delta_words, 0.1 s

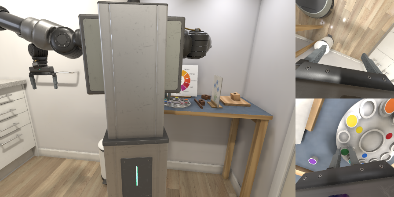R 150 323 1118, 0 100 0, 64 0 -76, 25. L -612 196 893, 0 100 0, -100 0 -9, 110. Base. Camera 1170, 0 28 96, 100 0 0

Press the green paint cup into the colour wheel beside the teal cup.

R right 1 down 1 away 1 tipaway 0 close 11 L away 2 tipaway 0 B500500500
